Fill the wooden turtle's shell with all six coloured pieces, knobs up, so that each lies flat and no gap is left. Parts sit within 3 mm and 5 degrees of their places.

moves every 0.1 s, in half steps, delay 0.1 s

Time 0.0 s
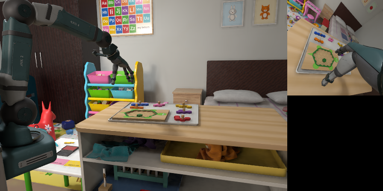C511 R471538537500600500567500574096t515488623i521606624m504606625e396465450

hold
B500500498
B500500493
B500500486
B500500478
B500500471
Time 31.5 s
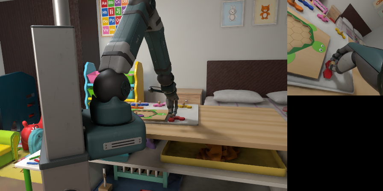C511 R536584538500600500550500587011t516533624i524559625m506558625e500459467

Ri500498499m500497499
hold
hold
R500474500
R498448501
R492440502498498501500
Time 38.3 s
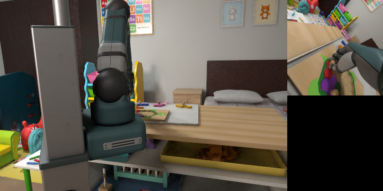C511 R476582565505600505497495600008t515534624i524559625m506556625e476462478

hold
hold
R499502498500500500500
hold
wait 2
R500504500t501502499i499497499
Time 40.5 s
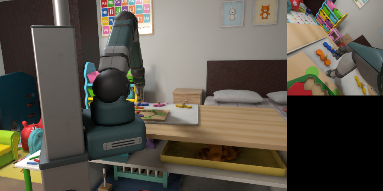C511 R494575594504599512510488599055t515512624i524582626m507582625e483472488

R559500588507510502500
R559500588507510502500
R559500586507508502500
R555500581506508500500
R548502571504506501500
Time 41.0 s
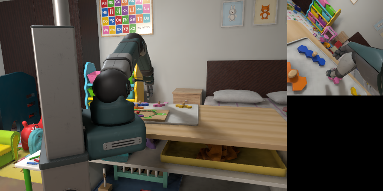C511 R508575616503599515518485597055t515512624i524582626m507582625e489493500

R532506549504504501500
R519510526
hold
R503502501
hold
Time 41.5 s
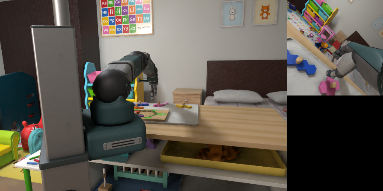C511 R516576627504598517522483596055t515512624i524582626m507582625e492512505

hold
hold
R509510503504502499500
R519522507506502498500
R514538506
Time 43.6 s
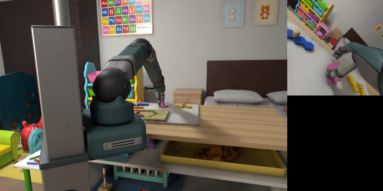C511 R527586613506598520528479594055t515512624i524582626m507582625e497499500

hold
R500482500496500501500t500514500i500488500m500488500
R500466500489500504500
R506460498483502505500t500513500i500487500m500488500
R512468492479502507500t500503499i499497499m500498499
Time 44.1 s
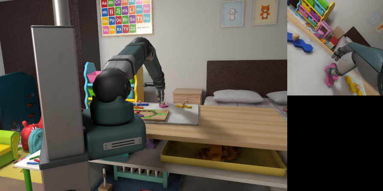C511 R527582613505599516528483594036t515522625i524573626m507573625e497498500

R520486483479504507500t500503499i499497499m500498499
R524508478483504505500t500503500i500495500m500495500
R520526483490504503500t500502500i500496500m500496500
R508534493496502501500t500502500i500496500m500496500
R502522499t500502500i500499500m500499500
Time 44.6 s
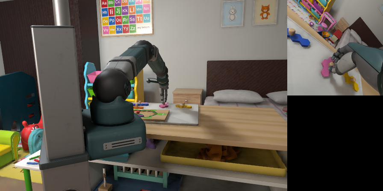C511 R531582609500600500532500595022t515528624i524565625m507565625e499501500

Rt500503500i500499500
Rt500501500
Rt500502500i500498500m500498500
Rt500503500i500495500m500496500
Rm500496500
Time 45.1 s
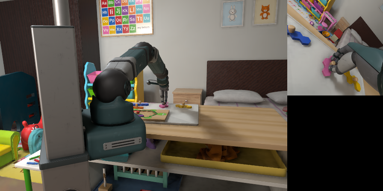C511 R531584609500600500532500595017t515531624i524563625m507563625e500503501

Rt500503500i500495500m500496500
Rt500503500i500495500m500495500
Rt500499500i500495500m500495500
Rt500502499i500499499m500500499
Rt500504499m500500499
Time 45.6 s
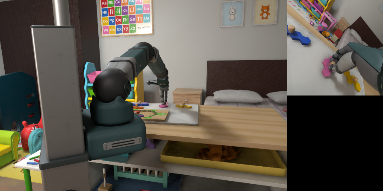C511 R531584609500600500532500595010t515532625i524556626m507558626e500503501

Rt500507499i500499499m500499499
hold
Rt500504499
hold
hold
R500474500
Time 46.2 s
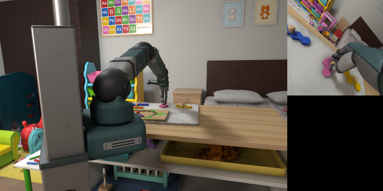C511 R531584609500600500532500595009t515534624i524557625m507559625e500503501

R499448498
R497440490
R491448480
R478468457500498500500
R466488431
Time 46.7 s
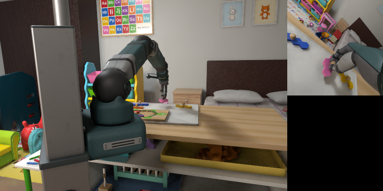C511 R531573607500600500532500595009t515534624i524557625m507559625e499494498

R459496410500498500500
R454498401500496500500
R451500398
R451500398498496501500
R454502399497496499500
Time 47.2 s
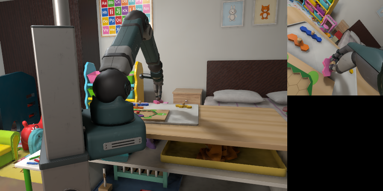C511 R520571583501600501529498596009t515534624i524557625m507559625e493470484

R455502403499496498500t501504499i499498500
R458502415500496500500
R466504433
R481516460498498501500
R493526483
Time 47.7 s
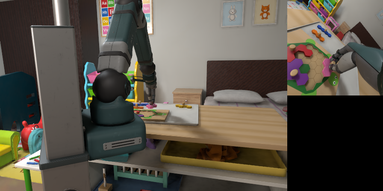C511 R509572559502600502526497597009t516534624i524557626m507559625e487457470

R497526497
R498518501498500501500
R500510500
R500508500
R500508500
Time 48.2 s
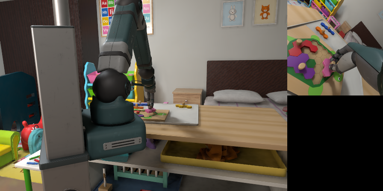C511 R507577557502600501525498597009t516534624i524557626m507559625e488459472

hold
hold
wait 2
R500500500498500501500
hold
R500506500498498501500
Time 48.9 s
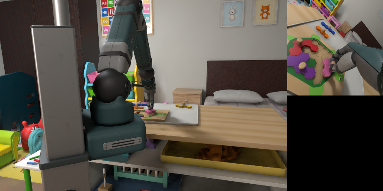C511 R507578557501600501525499597009t516534624i524557626m507559625e488459472

R500512500
R500514500500500500500
R500512500
R501510497
R504508499
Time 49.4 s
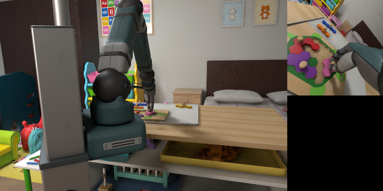C511 R507581557501600500525500597009t516534624i524557626m507559625e488461474

R504504499
hold
hold
R502500499
R501502497t501503499
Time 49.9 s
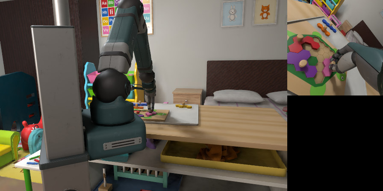C511 R508582557502600500525500597009t516534624i524557626m507559625e489461475

R501500497t500501500i500499500m500499500
Rt500499500i500501500m500501500
R502496499t500497500i500503500m500503500
R502492499t500497500i500504500m500504500
R503478501
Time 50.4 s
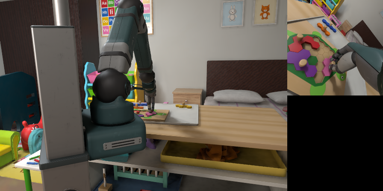C511 R508582557502600500525500597012t516532624i524558626m507560625e489461474

R508464504500502500500t500496500i500508500m500505500
R524468516502504499500t500485500i499515500m500515500
R543482529502508499500t500482500i500520500m500518500
R563494541502510499500
R579498551502512499500i500507499
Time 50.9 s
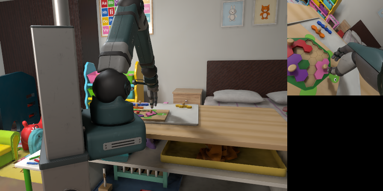C511 R512576559502600501527499596034t515522625i524571626m507572626e490460473

R586500555504512499500
R589502556504512499500
R589500556504512499500
R589500556506512498500
R591500555506510498500
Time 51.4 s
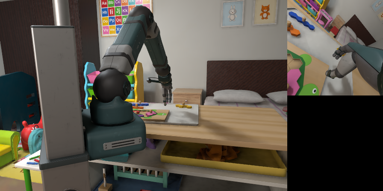C511 R535575575502600502539497592055t515512624i524581625m507582626e499471481

R589500556506510498500
R589502556506510498500
R586502555504508499500
R581500550503506497500
R571500545503506497500
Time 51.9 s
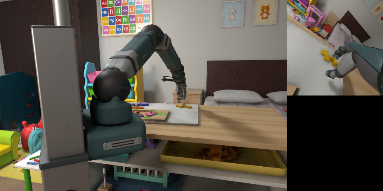C511 R559576591503600505547494588055t515512624i524581625m507582626e510488490

R547506529504504499500
R526512515504502499500
hold
R504502501
hold
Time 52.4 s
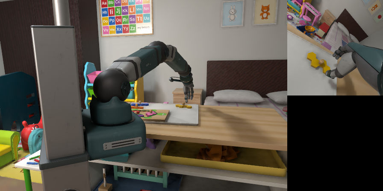C511 R570577598504600507550492586055t515512624i524581625m507582626e515503494

hold
R500500500500500500500
hold
R500500500502500499500
R499498498507500496500
R499500496512500492500
R498514494514500491500
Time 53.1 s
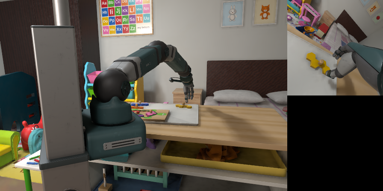C511 R570577598506599510550489586055t515512624i524581625m507582626e515501494

R499526496511500494500
R500538500506500498500
R503542503502500499500
R510528512
R519510521
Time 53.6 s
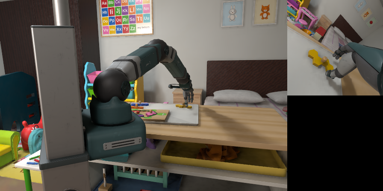C511 R571585598510598517549480585055t515512624i524581625m507582626e515501494

R524500528
R521500527502500499500
R511500515
hold
hold
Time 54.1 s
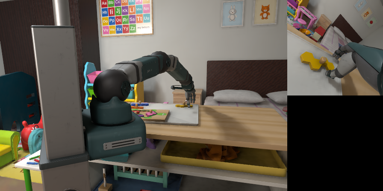C511 R575586604510598518549480585055t515512624i524581625m507582626e516513496

hold
hold
R499484498497500503500t500513500i500488500m500488500
R497470499493500504500
R494464500488500508500t500512500i500488500m500487500
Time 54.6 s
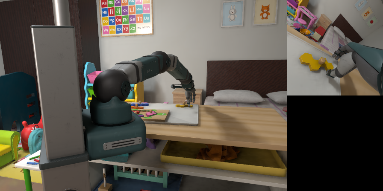C511 R575584604509598516550481585043t515518625i524575625m507576626e516513496

R488466502486498509500t500501500i500499500m500498500
R473478502486496509500t500503499i500499500m499498499
R459492502489494506500t500501500
R457506503493494504500t500503499i500497499m500496499
R465518501495496504500t500503500i500496500m500496500
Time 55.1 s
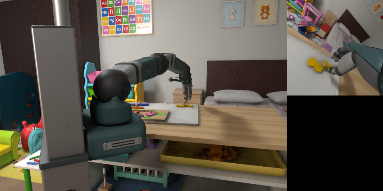C511 R568578604503600505547494588029t515525624i524569625m506568625e515515497

R481528500t500504500i500496500
R494528502m500497501
R498520501t500499500i500501500m500500501
Rt500502500i500499500m500498500
Ri500498500m500499499
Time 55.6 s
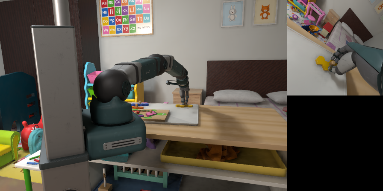C511 R564584604502600504547496588022t516528624i524566625m506564626e513516498

Ri500499500m500498499
Rt499503500i500496500m500495500
Rt499504500i500496500m500496500
Ri500496500m500496500
Rt500504500i500496500m500495500
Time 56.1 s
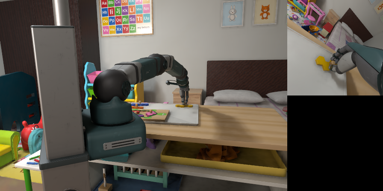C511 R564584604502600504547496588014t515532624i524561625m506560625e513516498

Rt500499500i500496500
Ri500495500m500501500
Rt500504499i500499500m500499499
Rt501507499
Rm500498499
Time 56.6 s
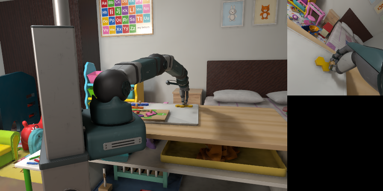C511 R564584604502600504547496588010t515533624i524558626m506558625e513516498

Ri499499499
Rt500504499m500497499
hold
R500496500
R500474500
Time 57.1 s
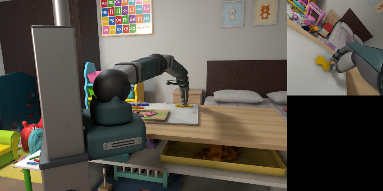C511 R564584604502600504547496588009t515534624i524559625m506557625e513516498

R500448500
R492442494
R480450490500498500500
R457468476500496500500
R431486461500494500500
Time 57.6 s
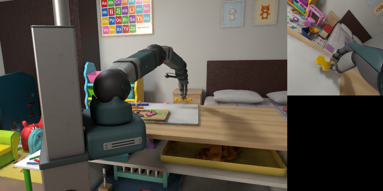C511 R561572603502600504546496589009t515534625i524559625m506557625e512506497

R413496450500492500500
R405500446498490501500
R402502443498490501500
R400502443498490501500
R398502444498488501500
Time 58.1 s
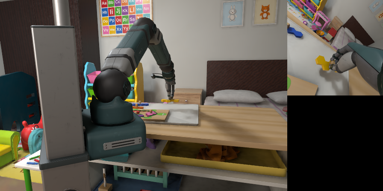C511 R537571589502600505538495592009t515534625i524559625m506557625e501479488

R399502446498488501500
R399502446499488503500
R399500446499488503500
R399500446498486501500
R402502447498484501500
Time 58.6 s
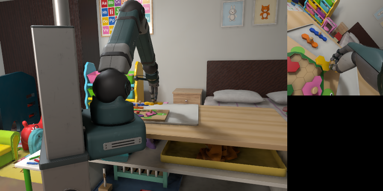C511 R511571574501600505527495596009t515534625i524559625m506557625e490464478

R414502454498486501500
R432506465498490501500
R458516480498494501500
R479526492
R491526499
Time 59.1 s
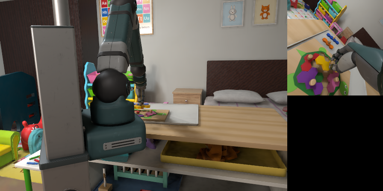C511 R494574564500600505517495598009t515534625i524559625m506557625e483458472

R496518499500500500500
R498510501500500500500
R500508500
R500506500
R500504500
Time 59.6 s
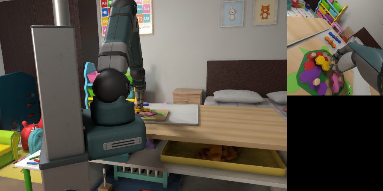C511 R493578564500600504517496598009t515534625i524559625m506557625e483460475

hold
hold
hold
R500500500496496499500
R500502500492494496500
R500506500495496497500
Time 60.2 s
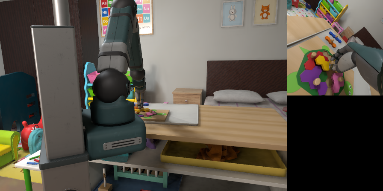C511 R493578564500600503516497599009t515534625i524559625m506557625e483461475

R500512500
R500512500
R500512500
R499510498t499504499
R499506498
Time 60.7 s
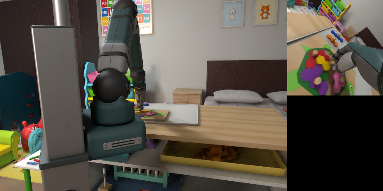C511 R493581564501600501514499599009t515534625i524559625m506557625e483462477

hold
hold
R500504500
R498506501t499503499i500499500m500498500
Rt500501500m500499500
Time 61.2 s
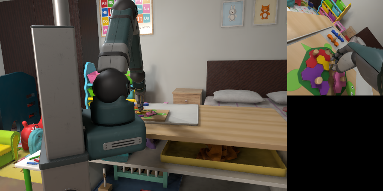C511 R493582564501600501514499599009t515534624i524559625m506557625e483463478

R499498498t500499500i500501500m500501500
Rt500497500i500503500m500504500
R500492500t500497500i500504500
R501476504
R499460511t500496500i500504500m500505500
